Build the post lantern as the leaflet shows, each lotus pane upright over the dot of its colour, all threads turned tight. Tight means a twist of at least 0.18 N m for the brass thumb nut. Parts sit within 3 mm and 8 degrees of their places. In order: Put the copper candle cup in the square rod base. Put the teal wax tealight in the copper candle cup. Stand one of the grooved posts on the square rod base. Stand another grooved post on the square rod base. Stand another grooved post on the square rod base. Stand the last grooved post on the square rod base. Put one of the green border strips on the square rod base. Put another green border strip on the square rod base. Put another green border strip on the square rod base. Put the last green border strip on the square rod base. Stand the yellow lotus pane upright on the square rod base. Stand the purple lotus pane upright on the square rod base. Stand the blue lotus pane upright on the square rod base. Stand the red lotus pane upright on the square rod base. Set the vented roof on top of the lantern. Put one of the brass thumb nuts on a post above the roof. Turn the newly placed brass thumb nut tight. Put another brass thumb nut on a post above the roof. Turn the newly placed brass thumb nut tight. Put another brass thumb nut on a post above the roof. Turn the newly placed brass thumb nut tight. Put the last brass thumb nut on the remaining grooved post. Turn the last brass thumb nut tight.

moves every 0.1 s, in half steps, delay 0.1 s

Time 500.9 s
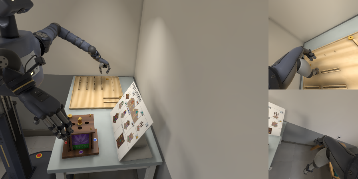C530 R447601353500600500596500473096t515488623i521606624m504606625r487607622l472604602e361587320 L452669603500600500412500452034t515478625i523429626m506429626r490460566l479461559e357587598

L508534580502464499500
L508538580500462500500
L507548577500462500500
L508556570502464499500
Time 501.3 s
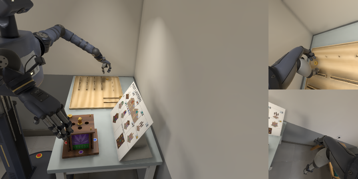C530 R447601353500600500596500473096t515488623i521606624m504606625r487607622l472604602e361587320 L454676621500600500429500430034t515478625i523429626m506429626r490460566l479461559e365590598

L506562554502468499500
L503560536502474499500
L501548518502482499500
L502532506502488499500
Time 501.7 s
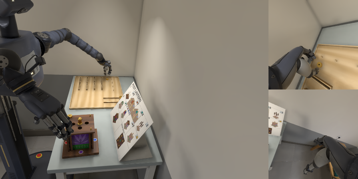C530 R447601353500600500596500473096t515488623i521606624m504606625r487607622l472604602e361587320 L455689633500600500448500415034t515478625i523429626m506429626r490460566l479461559e377595597

L500516500500494500500
hold
hold
hold
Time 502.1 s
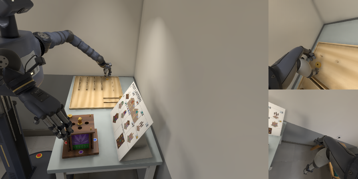C530 R447601353500600500596500473096t515488623i521606624m504606625r487607622l472604602e361587320 L455693634500600500453500412034t515478625i523429626m506429626r490460566l479461559e380597596

L500510500
L501522498
L501526498
L500524500t500499500i500502500m500501500
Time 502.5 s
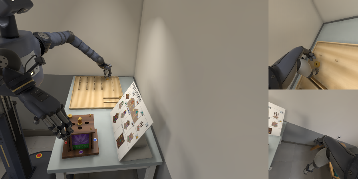C530 R447601353500600500596500473096t515488623i521606624m504606625r487607622l472604602e361587320 L455696634500600500453500412034t515478625i523429626m506429626r490460566l479461559e381598596

L500520500t500494499i500504499m500503499e515504496
L500514500t500497500i500502500m500503500
Lt500494499i500504499m500503499r500500499
Lt500501500i500499500m500501500r500499500
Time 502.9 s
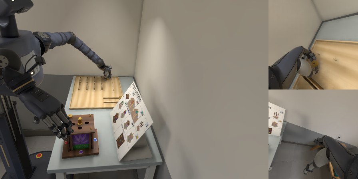C530 R447601353500600500596500473096t515488623i521606624m504606625r487607622l472604602e361587320 L455700634500600500453500412027t515474624i523432625m506432625r490460566l479461559e384600595

L498500501i500499500
Lt500497500i500504500m500504500r500500501
Lt500497500i500504500
Lt500496500i500505500m500505500
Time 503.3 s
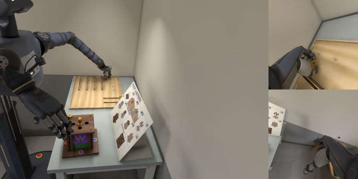C530 R447601353500600500596500473096t515488623i521606624m504606625r487607622l472604602e361587320 L455700634500600500453500412023t515473624i524434625m506434625r490460566l479460559e384600595

Lt500501500i500501500m500501500
Lt500494499i500502499m500502499r500500499
Lt501488497i499505499m500504498r500500497l500500497
Lt501483495i499507498m500507497
Lr500500497
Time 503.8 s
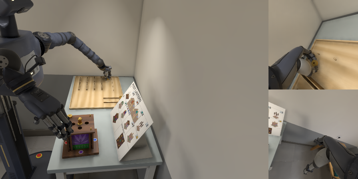C530 R447601353500600500596500473096t515488623i521606624m504606625r487607622l472604602e361587320 L455700634500600500453500412019t515470624i524436625m506436625r490460565l479460558e384600595

Lt501485495i499509497m500508497r500500497l501500498
Lt501491498i499506499m500506498r500500497l501499498
Lr500500497l501499498
Lr500500497l500500498
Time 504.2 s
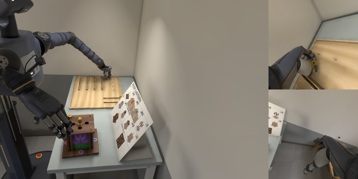C530 R447601353500600500596500473096t515488623i521606624m504606625r487607622l472604602e361587320 L455700634500600500453500412018t515470624i524437625m507436625r490460561l479460555e384600595

Lt501489497i499505498l500500498
L500490500r500499497l500500498
L500472500
L500460485500502500500
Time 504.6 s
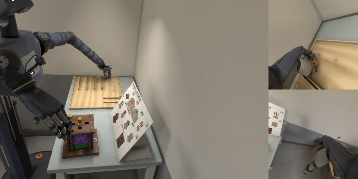C530 R447601353500600500596500473096t515488623i521606624m504606625r487607622l472604602e361587320 L455699634500600500453500412018t515470624i523437625m507436625r491460558l479460552e384600595

L500458459501506502500r499499499l500499499
L501460432500510500500
L500464411500512500500t501488497m499506498r499499499
L501470401500514500500t502486496i499506498r500498499l500499499
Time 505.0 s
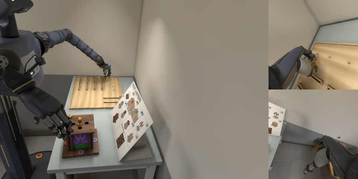C530 R447601353500600500596500473096t515488623i521606624m504606625r487607622l472604602e361587320 L455690623500600501448501414018t515470624i523437625m507436625r490459557l479459551e377595597

L503474398498514501500t502485495i499507498m499507497
L500476397498516501500t502484495m500508497
L500476397498516501500
L500476397500516500500i499508498
